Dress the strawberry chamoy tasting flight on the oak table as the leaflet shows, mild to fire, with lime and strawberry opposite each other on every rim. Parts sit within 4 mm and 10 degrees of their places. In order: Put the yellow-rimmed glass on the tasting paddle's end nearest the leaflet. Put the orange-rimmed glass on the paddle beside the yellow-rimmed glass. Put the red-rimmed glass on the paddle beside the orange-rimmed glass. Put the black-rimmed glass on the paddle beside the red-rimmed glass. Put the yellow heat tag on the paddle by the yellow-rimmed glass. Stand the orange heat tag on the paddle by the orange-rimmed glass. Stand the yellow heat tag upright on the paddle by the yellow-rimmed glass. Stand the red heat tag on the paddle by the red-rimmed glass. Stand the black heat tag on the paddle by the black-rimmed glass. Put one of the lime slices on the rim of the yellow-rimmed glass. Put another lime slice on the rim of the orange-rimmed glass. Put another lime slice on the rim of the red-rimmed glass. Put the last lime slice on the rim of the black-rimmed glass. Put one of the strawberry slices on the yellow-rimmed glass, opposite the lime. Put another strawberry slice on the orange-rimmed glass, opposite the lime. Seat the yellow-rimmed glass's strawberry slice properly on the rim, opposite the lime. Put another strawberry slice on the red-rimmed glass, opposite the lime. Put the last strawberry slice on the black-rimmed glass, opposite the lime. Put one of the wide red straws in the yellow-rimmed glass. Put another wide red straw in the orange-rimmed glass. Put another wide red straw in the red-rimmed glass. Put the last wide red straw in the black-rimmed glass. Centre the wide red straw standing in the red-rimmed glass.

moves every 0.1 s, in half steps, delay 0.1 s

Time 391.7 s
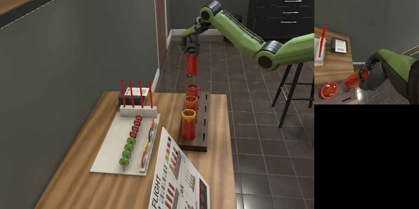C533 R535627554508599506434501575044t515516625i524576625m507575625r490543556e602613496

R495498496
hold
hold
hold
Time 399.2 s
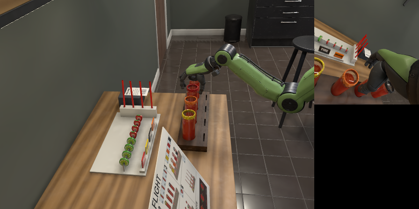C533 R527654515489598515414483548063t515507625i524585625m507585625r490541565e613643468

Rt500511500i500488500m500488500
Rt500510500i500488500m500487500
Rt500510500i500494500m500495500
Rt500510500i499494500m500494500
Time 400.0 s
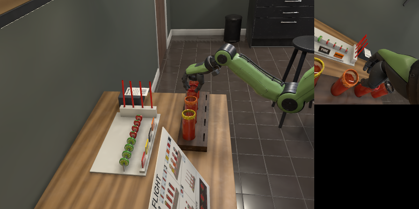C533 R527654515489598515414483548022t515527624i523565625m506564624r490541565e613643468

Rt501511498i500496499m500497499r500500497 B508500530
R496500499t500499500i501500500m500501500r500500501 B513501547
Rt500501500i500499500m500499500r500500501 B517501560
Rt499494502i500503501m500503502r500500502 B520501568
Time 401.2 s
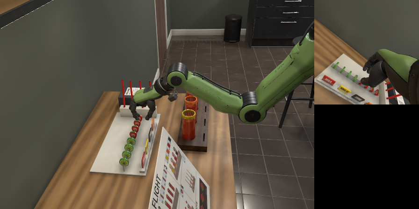C533 R476654467485598510402484513021t515529625i523565625m506565626r490540566e573642455

hold
hold
hold
R500526500
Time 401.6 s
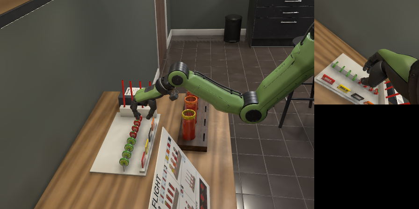C533 R477654468485598510402483514021t515529625i523565625m506565626r490540566e573642455

R503554501
R507584500499500498500
R507598500
R509606499
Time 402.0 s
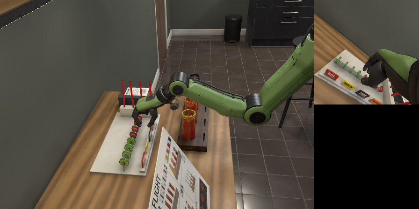C533 R478666468486599509402484514021t515529625i523565625m506565626r490540566e577645455

R509600499498500501500
R507582500
R504562500
R502534499500500500500
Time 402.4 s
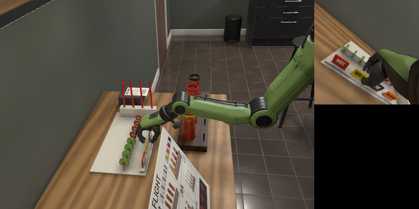C533 R479685468485599509402484514021t515529625i523565625m506565626r490540566e582648454

R500512500
hold
hold
R500500500t500505500i498497500m499497500
Rt500507499i498494498
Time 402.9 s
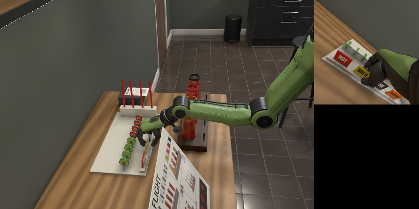C533 R479688468485599508402484514020t515529625i523564625m506565626r490540566e583648454

Rt500507499i499494498m499497500
Rt501508499i500494498m499497500
Rt501507499i500494498m499496500
Rt501507499i499494498m499496500
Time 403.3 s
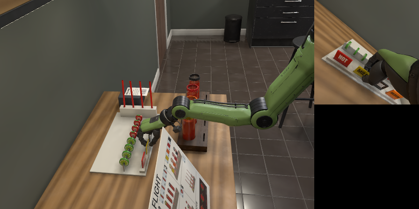C533 R479688468485599508402484514007t515538624i522557623m505561626r490540566e583648454

Rt501508498i499494497m499496499
Rm500495499
Rt501508498i499494497m500495498
Rt501509498m500495499
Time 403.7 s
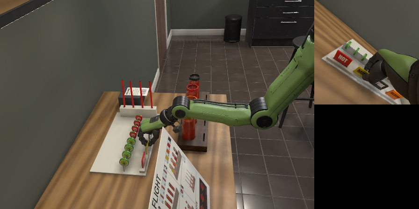C533 R479688468485599508402484514001t516540624i521555622m504556625r490540566e583648454

Rm500495498
Rt500509497m500494497
R500496500
R500478500
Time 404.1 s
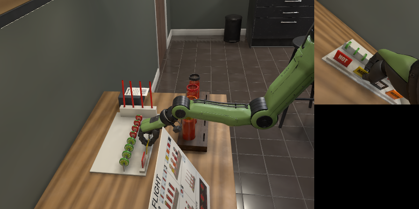C533 R479688468485599508402484514000t515540624i521555622m504555625r490540566e583648454

R497458502
R480440513501504506500
R460430527503506512500
R444418542503508520500
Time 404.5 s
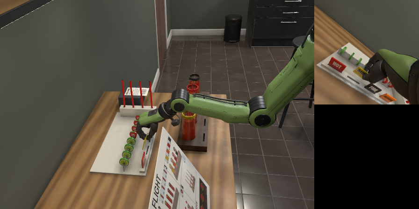C533 R477679470483598509403482515000t515540624i521555622m503554624r490540566e581647454

R436412549505508523500
R439404554503508524500
R448400556503510524500
R462394556503510524500
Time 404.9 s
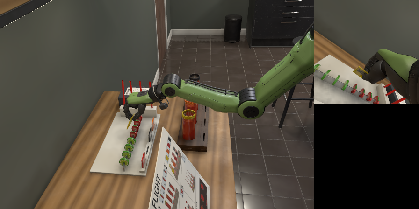C533 R464660480468594513408466520000t515540624i521555622m503554624r490540566e573641460

R482394558504510521500
R517398558503512520500
R554414553501516513500
R592450539501516502500
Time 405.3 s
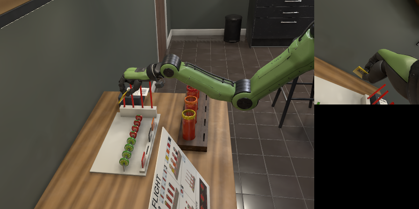C533 R464637493456588518417452528000t515540624i521555622m503554624r490540566e572637470

R615484525501514494500
R625516512500512488500
R624532503499512484500
R621542498500510481500
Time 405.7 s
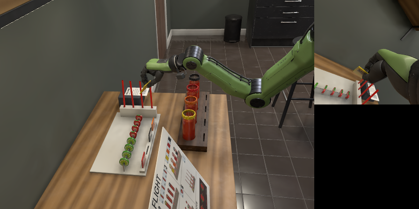C533 R485636496462590522417456535000t515540624i521555622m503554624r490540566e585642477

R620546496500510481500
R620548496500508481500
R619548495502508480500
R619550495501508478500
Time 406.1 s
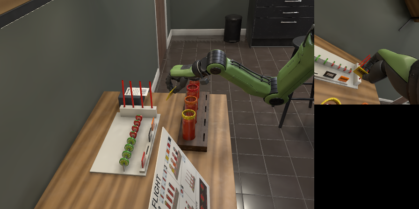C533 R513646496476594525415467540000t515540624i521555622m503554624r490540566e610645486

R619552495501508478500
R619550495502506477500
R622550495501506476500
R620550496501506476500
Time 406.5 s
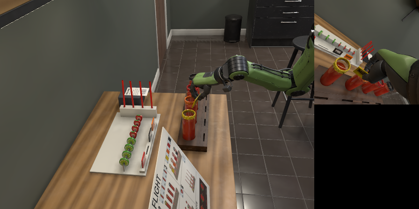C533 R535655495489596527413478543000t515540624i521555622m503554624r490540566e626641492

R619550499501504476500
R618552500501502476500
R617554503500500474500
R615560507497498476500
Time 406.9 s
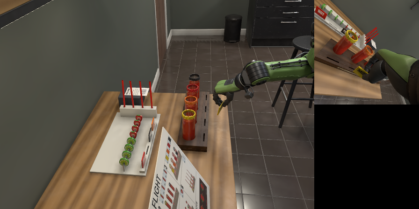C533 R563666496507596527411494545000t515540624i521555622m503554624r490540566e648623505

R609566508494496478500
R590572508487492482500
R564568500479488489500
R521546485473486502500
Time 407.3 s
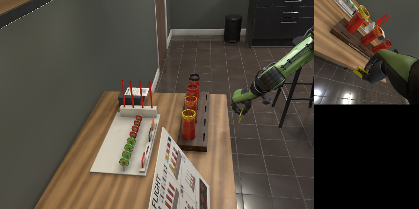C533 R581680497517596520409508540000t515540624i521555622m503554624r490540566e653601516

R478518469473488514500
R446492458479488523500
R434476454484490527500
R439470458487490525500
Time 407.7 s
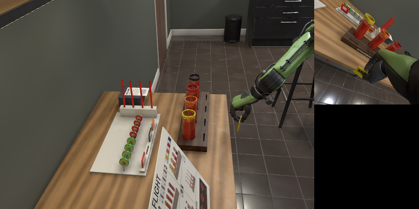C533 R574681490505600507405503531000t515540624i521555622m503554624r490540566e652599517

R451472467489492521500
R470482481
hold
hold
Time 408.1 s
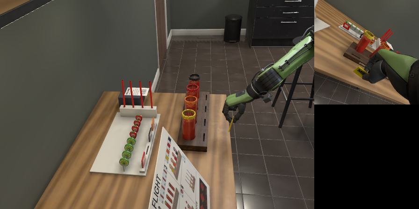C533 R566676485493600501404494528000t515540624i521555622m503554624r490540566e653605515

R500500500500500500500
R501502502
R514508508500504496500
R531518516498506489500
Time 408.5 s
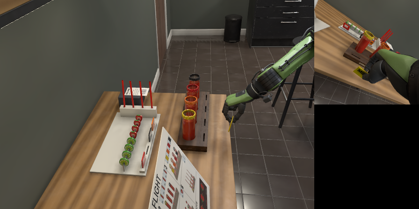C533 R566677485494600501404494528000t515540624i521555622m503554624r490540566e653605515

R545524524497510483500
R553528528497512480500
R549526526498512482500
R541520521499508484500
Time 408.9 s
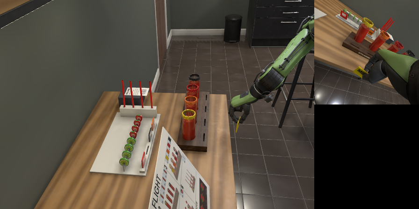C533 R576682490506600499406506535000t515540624i521555622m503554624r490540566e649596519

R523510511499504491500
R509504504
R503500501
hold
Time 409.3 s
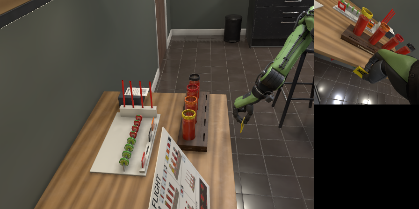C533 R580684492511599498408511537000t515540624i521555622m503554624r490540566e645591522

hold
R500498500
R500488500e500490500
R500472500500500500500e502474499
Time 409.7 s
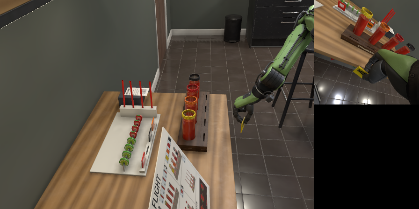C533 R580684492511599498408511537000t515540624i521555622m503554624r490540566e645590522

R500458500e502460499
R502456499e502458499
R500466500e502466499
R500482500e502484499
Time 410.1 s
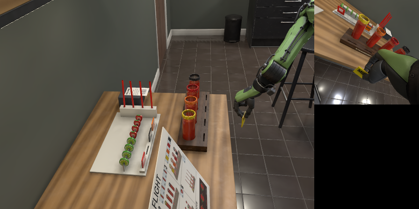C533 R580676492511599498408511537000t515540624i521555622m503554624r490540566e645583522

Re500496500
hold
hold
hold
B502500504
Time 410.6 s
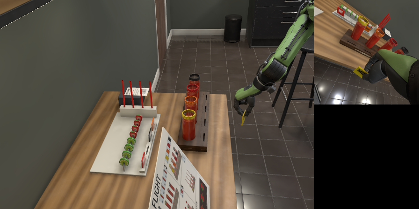C533 R580674492511599498408511537000t515540624i521555622m503554624r490540566e645581522

B508500517
B517501536
B524501553
B528502561
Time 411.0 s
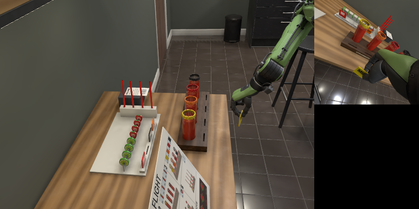C533 R574674490510599499406510533000t515540624i521555622m503554624r490540566e637581523

B527502560
R501498497 B523501549
B515501530
hold
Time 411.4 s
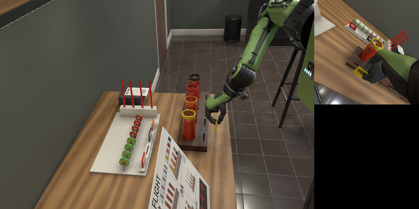C533 R546674478511599501402511516000t515540624i521555622m503554624r490540566e601581522

R507500502
hold
hold
hold
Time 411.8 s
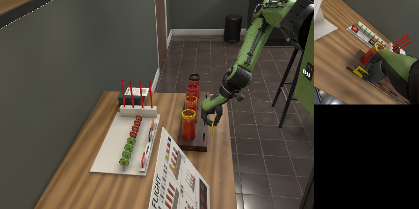C533 R545674478511599501402511515000t515540624i521555622m503554624r490540566e601581522

hold
hold
hold
R491508505497498503500
